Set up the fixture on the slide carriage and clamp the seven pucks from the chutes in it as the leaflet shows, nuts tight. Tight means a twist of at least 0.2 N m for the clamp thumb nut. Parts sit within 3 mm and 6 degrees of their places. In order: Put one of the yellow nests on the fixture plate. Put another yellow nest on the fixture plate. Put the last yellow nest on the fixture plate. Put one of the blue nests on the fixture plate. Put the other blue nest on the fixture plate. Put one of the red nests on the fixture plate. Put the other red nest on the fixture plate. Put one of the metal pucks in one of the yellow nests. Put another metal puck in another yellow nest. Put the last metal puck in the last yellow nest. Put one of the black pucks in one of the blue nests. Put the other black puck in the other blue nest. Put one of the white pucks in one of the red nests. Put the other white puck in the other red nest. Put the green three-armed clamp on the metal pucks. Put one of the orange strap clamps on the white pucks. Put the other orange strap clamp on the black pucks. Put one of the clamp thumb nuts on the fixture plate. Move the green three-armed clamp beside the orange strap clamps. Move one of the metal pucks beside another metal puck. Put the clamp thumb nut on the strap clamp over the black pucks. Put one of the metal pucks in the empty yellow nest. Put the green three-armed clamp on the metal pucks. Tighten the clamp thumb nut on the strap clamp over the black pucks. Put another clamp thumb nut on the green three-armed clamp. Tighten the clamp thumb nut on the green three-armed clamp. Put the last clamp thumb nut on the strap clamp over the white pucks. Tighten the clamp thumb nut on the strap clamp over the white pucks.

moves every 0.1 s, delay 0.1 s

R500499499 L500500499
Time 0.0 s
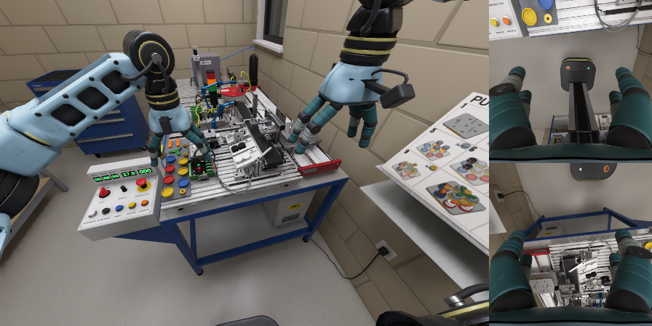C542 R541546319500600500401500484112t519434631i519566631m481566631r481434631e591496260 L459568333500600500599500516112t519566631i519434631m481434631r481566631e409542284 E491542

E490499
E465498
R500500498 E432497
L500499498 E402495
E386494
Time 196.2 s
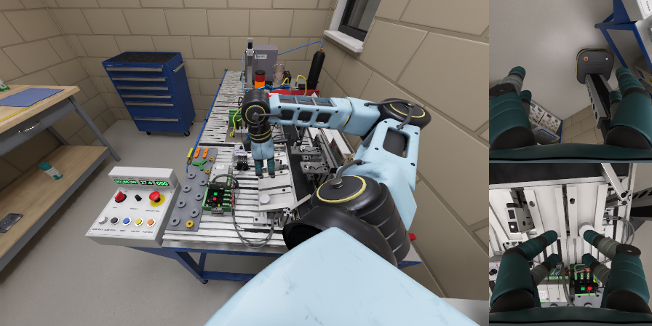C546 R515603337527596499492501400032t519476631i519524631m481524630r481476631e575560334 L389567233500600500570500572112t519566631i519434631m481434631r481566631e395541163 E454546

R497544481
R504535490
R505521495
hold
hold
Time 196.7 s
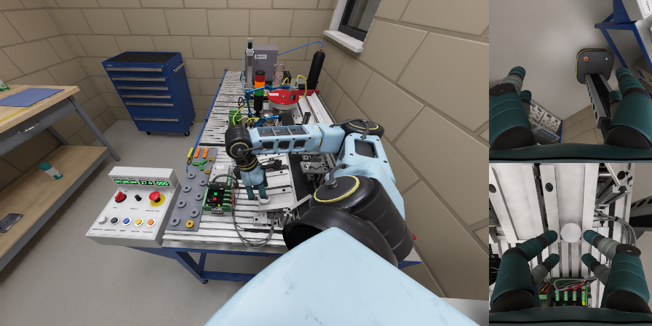C546 R514618331532595499495501400032t519476631i519524631m481524630r481476631e572565335 L389567233500600500570500572112t519566631i519434631m481434631r481566631e394541163 E454546

R501500500
hold
hold
R503505499
R505511499
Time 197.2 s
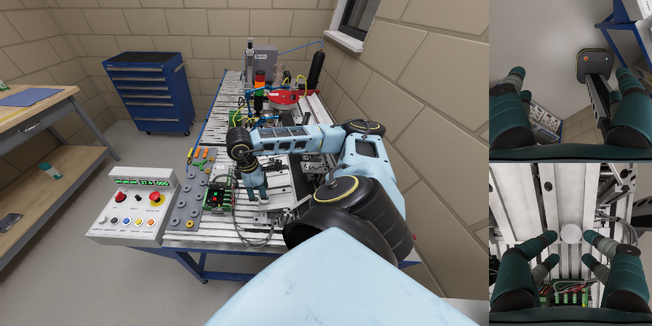C546 R514618331532595499495500400032t519476631i519524631m481524630r481476631e573565334 L389567233500600500570500572112t519566631i519434631m481434631r481566631e395541163 E454546

R508517499
R509521499500500501500
R509520498
R507516498
R504510499
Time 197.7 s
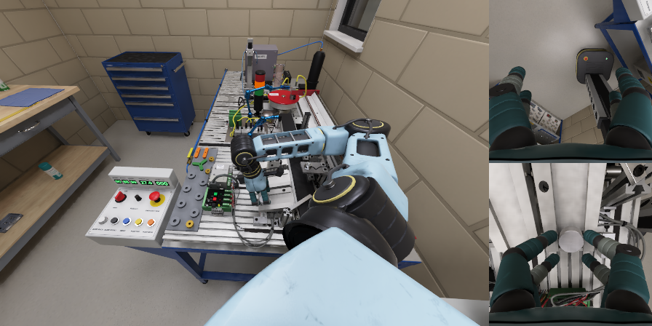C546 R517626331531595498495500400032t519476631i519524631m481524630r481476631e576564333 L389567233500600500570500572112t519566631i519434631m481434631r481566631e395541163 E454546

hold
hold
R501500499t500505500i500494500m500496500r500505500
Rt500511500i500488500m500489500r500511500
Rt500511500i500488500r500511500
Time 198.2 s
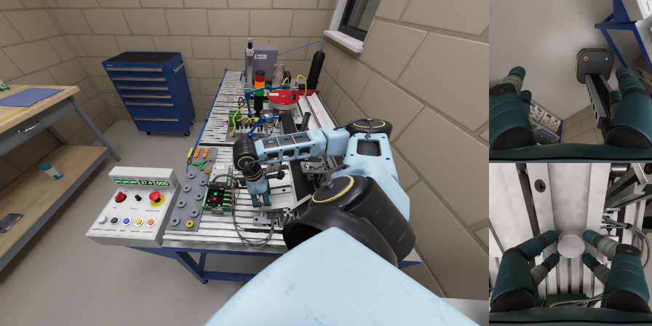C546 R518628331531595498495500400027t519478631i519522631m481522630r481478631e576563333 L389567233500600500570500572112t519566631i519434631m481434631r481566631e395541163 E454546

Rt500502500i500499500m500490500r500509500
Rt500503498i500493497m500497499r500503498
Rt500508496i500486494m500491496r500510495
Ri500486494
Rm500492496
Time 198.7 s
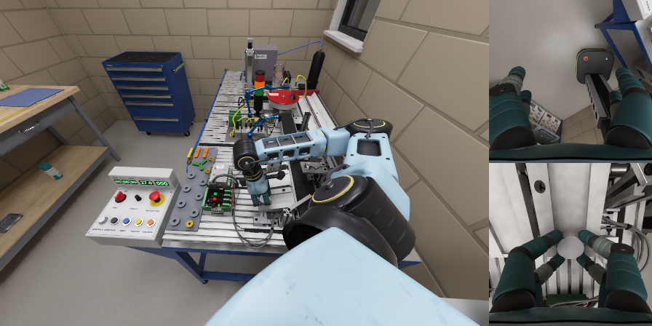C546 R518628331531595499495500400017t519484630i519517631m481515630r481485630e576563333 L389567233500600500569500572112t519566631i519434631m481434631r481566631e395541163 E454546

Rt499506498
hold
hold
R497490499
R494478500
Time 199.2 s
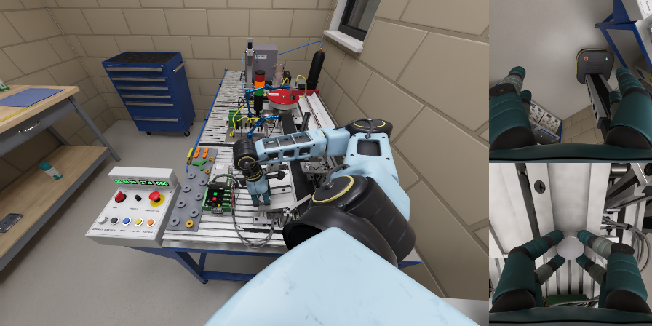C546 R517627331531595499495500400017t519484630i519517630m481515630r481485630e576563333 L389567233500600500570500572112t519566631i519434631m481434631r481566631e394541163 E454546

R488462500
R487450502t499508497i500486494m500491496r500511495e487500508
R492442509500501502500t499509497i500484494m500489496r500512495
R502441518500502505500t499510496i500482493m500487495r500514494
R519450529500504510500
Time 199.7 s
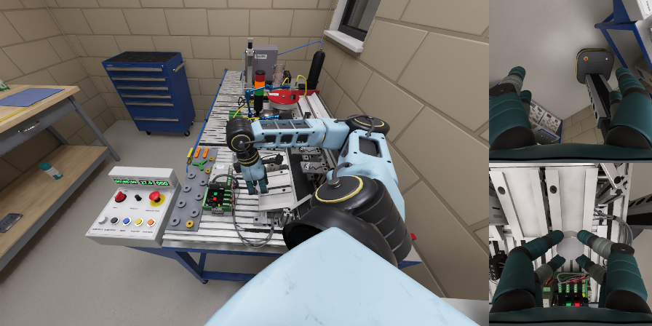C546 R514607334529596499494500400016t519484630i519516630m481515630r481485630e574560334 L389567233500600500570500572112t519566631i519434631m481434631r481566631e395541163 E454546

R534461537501506514500
R545470543502507517500t500508497i500486494m500490496r500511495
R551474545503507517500t500506498i500489495m500493497r500508497e544440439
R554477543504508515500t499507498i500487495m500491497r500510496e534459442
R557480539503508513500t499508497i500484494m500489496r500513495
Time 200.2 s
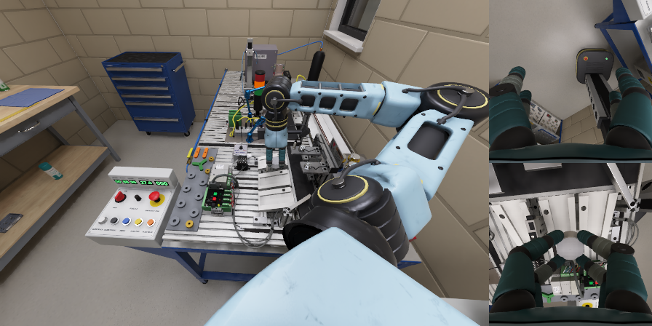C546 R530594351507600498485499401016t519484630i519516630m481515630r481485630e592536314 L389567233500600500569500572112t519566631i519434631m481434631r481566631e394541163 E454546

R560481534502508508500t499509496i500482492m500487494r500514494
R563482530501507504500
R564483525501507501500m501488495
R565484522501508499500i501483493
R566485518501508499500e505497484
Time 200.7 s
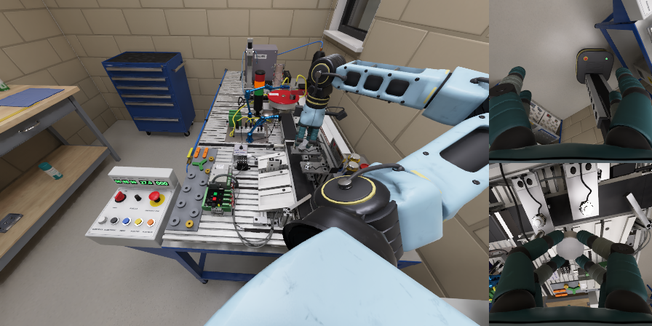C546 R556587364498600500474499404015t519484629i519516630m481514629r481485630e598530300 L389567233500600500569500572112t519566631i519434631m481434631r481566631e394541163 E454546

R568487515500508498500e505499486
R569490510500507498500
R570493506500507498500
R570496501500507499500
R570500498500508499500
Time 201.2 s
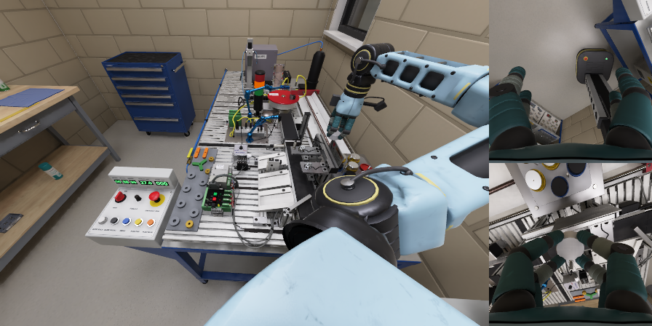C546 R584583369498600500463499407015t519484629i519516630m481514629r481485630e600530294 L389567234500600500570500572112t519566631i519434631m481434631r481566631e394541163 E454546

R569507496500508499500
R567516495500508498500
R563528496500508498500
R558537496500508498500e504516504
R552545497500508498500
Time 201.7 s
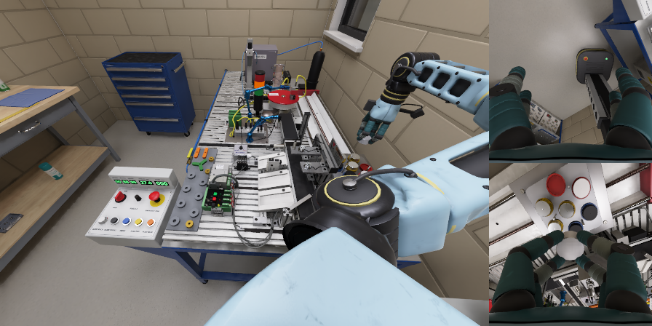C546 R612591368498600501453500412015t519484629i519516630m481514629r481485630e601533293 L389567234500600500569500572112t519566631i519434631m481434631r481566631e394541163 E454546

R546551497499507498500
R537555497499506498500
R526556498
R515549498500502499500
R506537499
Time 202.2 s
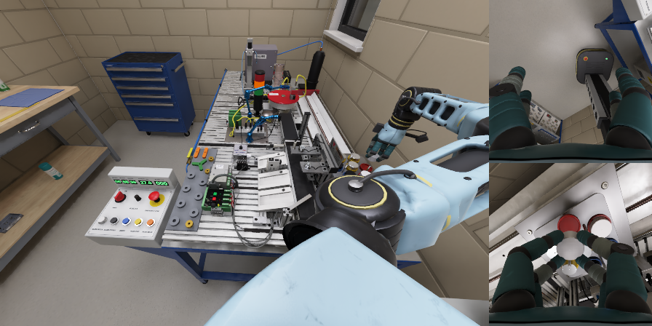C546 R627613367499600500446499416015t519484629i519516630m481514629r481485630e602541298 L389567234500600500570500572112t519566631i519434631m481434631r481566631e394541163 E454546

R501522499
R499510499
hold
Rt499505499i501489496m501494498r501509497
Ri501489496m501494498r501509497
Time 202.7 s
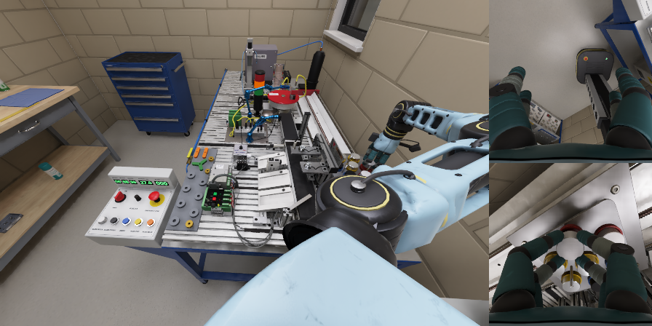C546 R628619368499600500446499416016t519484630i519516630m481515629r481485630e602543299 L389567234500600500569500572112t519566631i519434631m481434631r481566631e394541163 E454546

Ri501489496m501494498r501509497
R500500499m500492497
R499502498
R499504498
R499505498
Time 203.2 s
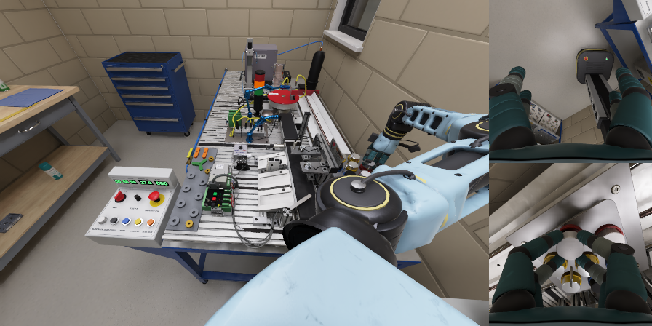C546 R628620367499600500446499416016t519484630i519516630m481515629r481485630e602543299 L389567234500600500570500572112t519566631i519434631m481434631r481566631e394541163 E454546

R500506498
R500506499500500499500
R500506499
R500505499
R500504499
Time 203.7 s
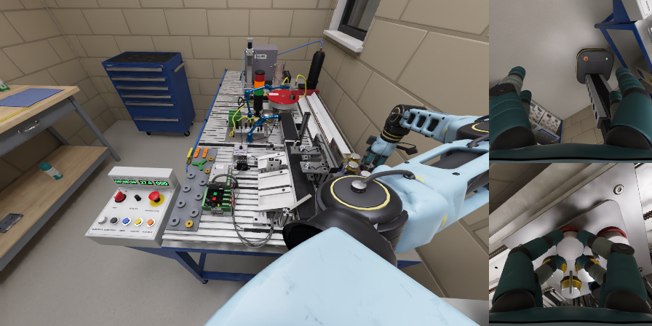C546 R628622367500600500446500416016t519484630i519516630m481515629r481485630e602544299 L389567234500600500570500572112t519566631i519434631m481434631r481566631e394541163 E454546

hold
Rt500508497i500487495m500491496r500511495
Rt500509497i500485494m500489496r500513495
R500502499t499510496i500483493m500487495r500515494
hold
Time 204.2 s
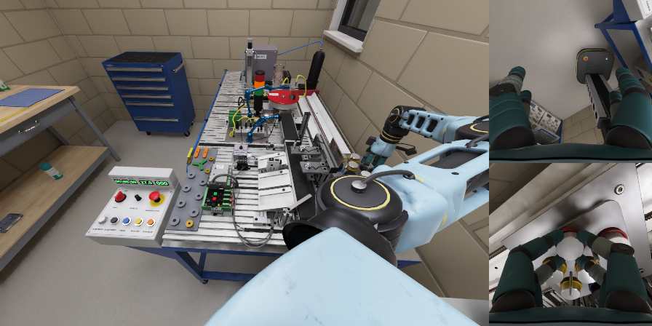C546 R628623368500600500446500416016t519484630i519516630m481514629r481485629e602544300 L389567234500600500569500572112t519566631i519434631m481434631r481566631e394541163 E454546

Rt499507497i500487495m500490496r500511495
R500501499t500502499i500496499m500497499r500504499
R500500499t500499500i500501500m500501500r500499500
R500499499t500497500i500503500m500503500r500497500
R501496499t500497500i500503500m500504500r500497500
R501488499i500502500
R499476499t500499500r500499500
R495461499r500499500
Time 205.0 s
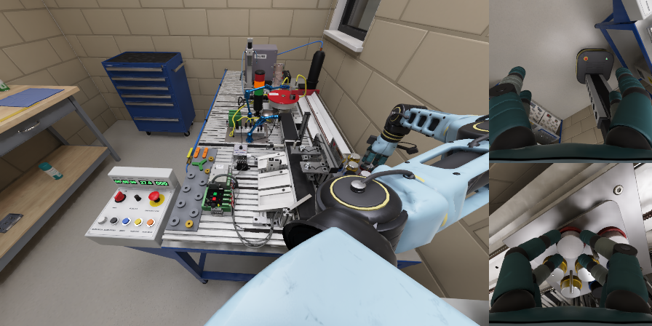C546 R628619367500600500446500416024t520480630i519520631m481519629r481481630e601543299 L389567234500600500569500572112t519566631i519434631m481434631r481566631e394541163 E454546

R489449499t500499501i500502500m500501501r500498501
R479442499t499498501m500503501r500497501
R468442500t499498501i500502501e498477486
R459445501500500501500t499498500i500502500m500503501e498480488
R452449501r500498500e497482490
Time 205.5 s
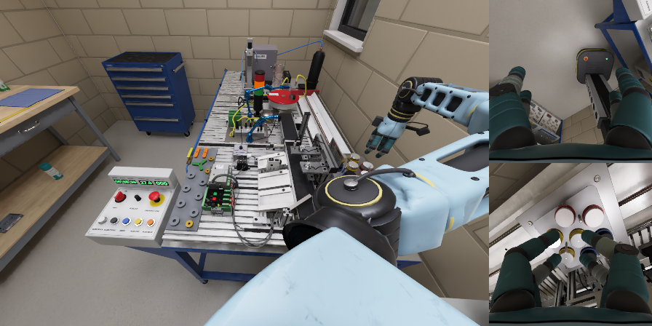C546 R618597368501600500446501416028t519478631i519522631m481521630r481478631e601534294 L389567234500600500570500572112t519566631i519434631m481434631r481566631e394541163 E454546

R446456501t500499500i500501500
R440465501
R436476502
R432486502
R430493502
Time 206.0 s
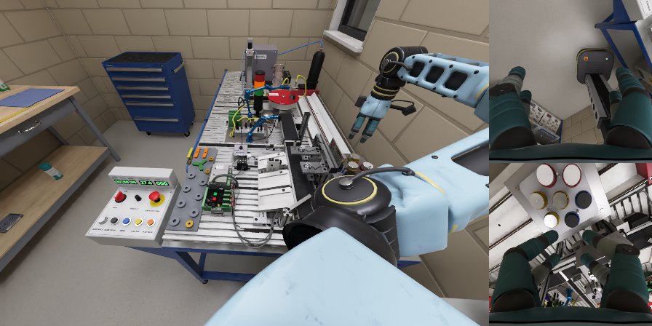C546 R594584369501600500446501416030t519477631i519523631m481522631r481477631e599527293 L389567234500600500570500572112t519566631i519434631m481434631r481566631e394541163 E454546

R429498502e495499515
R429501502e494502521
R429502502e494506524
R429503502e491506529
R430503502
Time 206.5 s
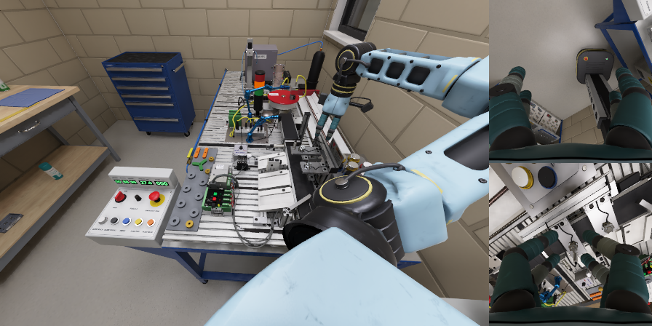C546 R564583370501600500446501416030t519477631i519523631m481522631r481477631e596527301 L389567234500600500570500572112t519566631i519434631m481434631r481566631e394541163 E454546

R432503502
R435503502
R447503501
R460503500
R477502499
